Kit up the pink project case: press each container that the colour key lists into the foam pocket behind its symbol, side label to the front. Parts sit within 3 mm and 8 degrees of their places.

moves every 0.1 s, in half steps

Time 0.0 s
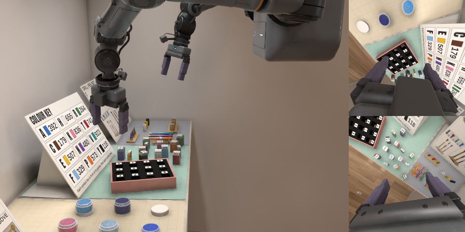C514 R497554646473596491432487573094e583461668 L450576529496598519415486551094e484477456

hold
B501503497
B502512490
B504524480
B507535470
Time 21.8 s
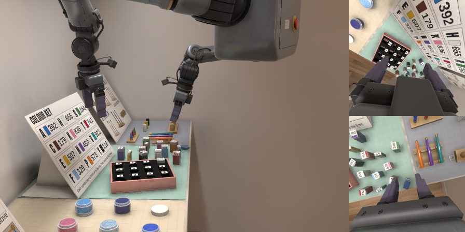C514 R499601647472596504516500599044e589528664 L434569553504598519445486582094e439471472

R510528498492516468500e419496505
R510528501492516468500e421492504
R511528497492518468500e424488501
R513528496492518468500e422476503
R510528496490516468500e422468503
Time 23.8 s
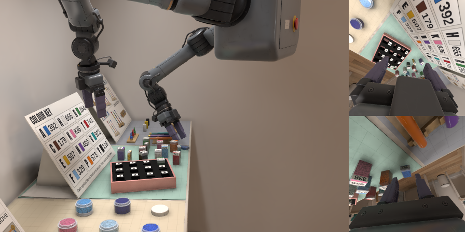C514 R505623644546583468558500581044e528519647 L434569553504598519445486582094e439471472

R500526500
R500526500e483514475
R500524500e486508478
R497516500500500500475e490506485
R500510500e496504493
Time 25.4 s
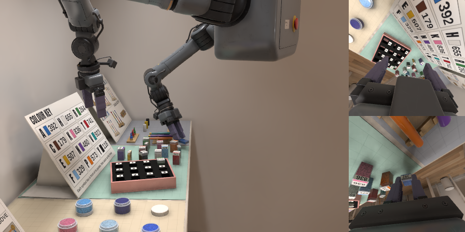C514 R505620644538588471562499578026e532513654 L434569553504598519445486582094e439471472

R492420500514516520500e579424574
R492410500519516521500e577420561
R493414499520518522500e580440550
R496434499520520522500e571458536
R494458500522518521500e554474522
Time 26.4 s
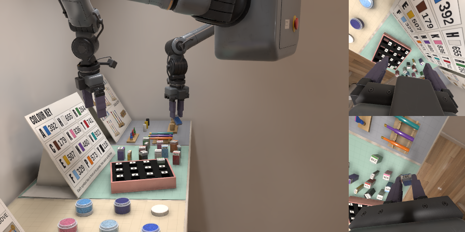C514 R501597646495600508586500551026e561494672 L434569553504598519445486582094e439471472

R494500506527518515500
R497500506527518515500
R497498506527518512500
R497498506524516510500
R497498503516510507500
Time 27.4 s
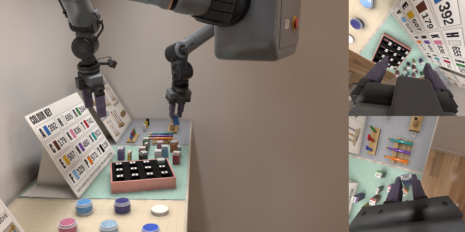C514 R500597648486593535594501535026e554497670 L434569553504598519445486582094e439471472

B495508503
B490517506
B484527509
B479535511
B474542514
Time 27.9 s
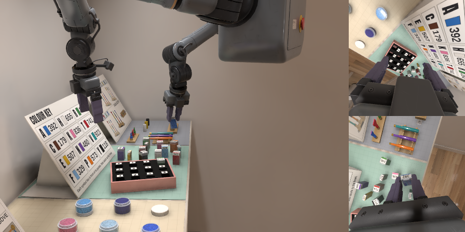C514 R497597630485593535593501538026e551497657 L435569533504598519442486581094e441471456

B471547516
B469551518
B467554518
B466555519
B466554519
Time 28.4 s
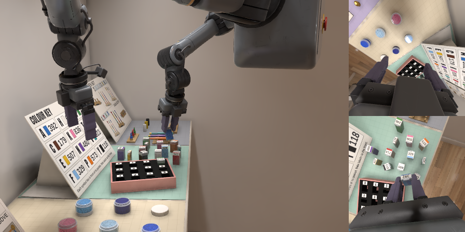C514 R493597590483593533590501544026e544497622 L437569489502598519437486576094e449471414

B468552518
B471548516
B474543515
B478536513
B482528510
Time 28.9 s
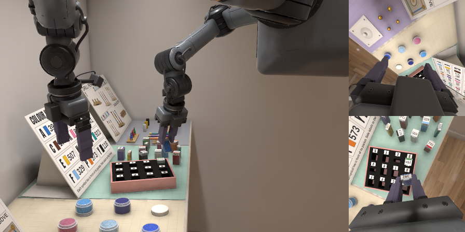C514 R491597557481593532587501550026e541497591 L442569453501598520432486572094e459471377

B488520506
B494511503
hold
hold
hold
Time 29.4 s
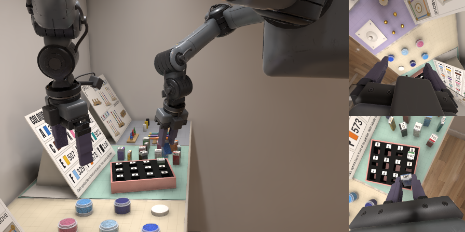C514 R491597553481593532586500550026e540497584 L443569449501598520432486572094e461471369

hold
hold
hold
R500500500500490500500
R497500500500478500500
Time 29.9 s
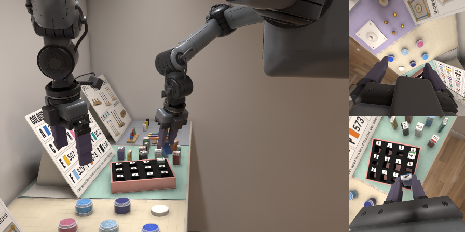C514 R491597553479593531583500555026e541497584 L443569448501598520432486572094e461471369

R496500499501470501500
R496500499501466501500
R496500499501464501500
R496498499501464501500
R496498499499464501500
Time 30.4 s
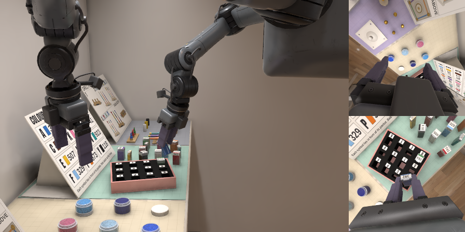C514 R490597552469592524561500579026e549496588 L443569448501598520432486572094e461471369

R496500499499464501500
R496500499501462501500
R497500497501462501500e531488511
R497500497500464503500
R497500497500464503500
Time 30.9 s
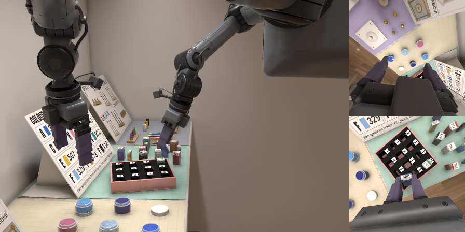C514 R489597552461591512530500595026e559494592 L443569448501598520432486572094e461471369

R497500497501462501500
R497498497500462500500
R497498497499464501500
R497500497500464503500
R499502496501464501500
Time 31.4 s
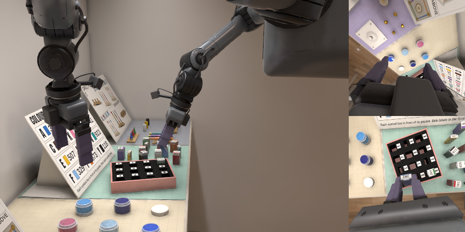C514 R488597551458591499498500600026e567493593 L443569448501598520432486572094e461471369

R499500499500464500500
R499498499499470501500
R500500497499480501500
R500502500500500503500
R497504503499518507500
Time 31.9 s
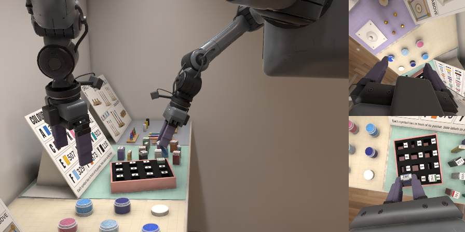C514 R488597551457590491479500598026e569493594 L443569448501598520432486572094e461471369

R496506504499530510500
R496508504499534513500
R496508504499536513500e499510499
R497508506500536511500
R494506506503536511500
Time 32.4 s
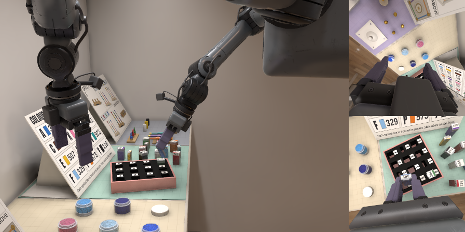C514 R486599552447585507513500599026e570496593 L443569448501598520432486572094e461471369

R497508506503536511500
R497510506503534511500
R499510507503536511500
R499508507504536513500
R500508506506536511500
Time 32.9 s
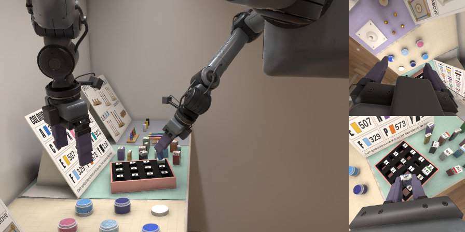C514 R486602554444578528546500589026e565502592 L443569448501598520432486572094e461471369

R500508506507536510500
R499508507507534510500
R502508507507534510500
R502508507509536508500
R501508504509536508500
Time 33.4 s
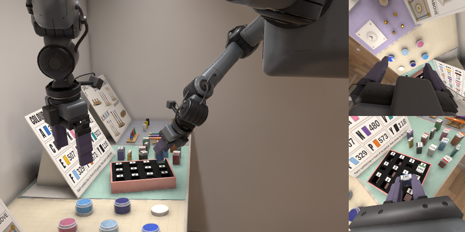C514 R486604556451570552573500568026e560515586 L443569448501598520432486572094e461471369

R503508506509536508500
R504508507510536507500
R504508507510536507500
R504506504510536507500
R504506504511534505500
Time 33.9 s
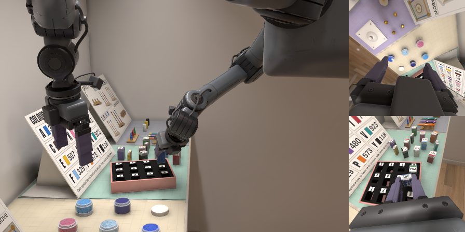C514 R487606557469562572592501539026e563536576 L443569448501598520432486572094e461471369

R507508504511534503500
R506506503511534503500
R504506501509524503500
R501502501504514501500
hold
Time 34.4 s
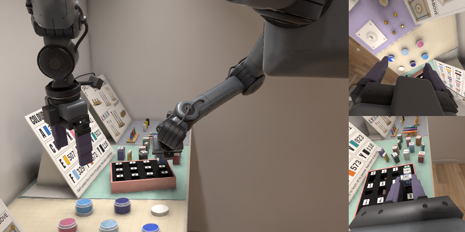C514 R489607558486555582599500517026e560545567 L443569448501598520432486572094e461471369

hold
R500500500
hold
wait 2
R500516500
R497532500
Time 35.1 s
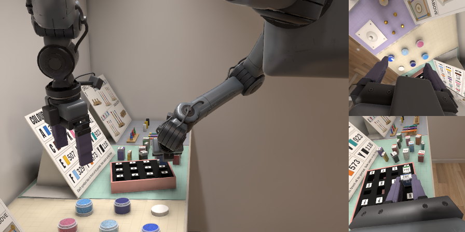C514 R489610558485555582598500517026e560545567 L443569448501598520432486572094e461471369

R499532499
R500528500
R500532500
R500532500
R500522500
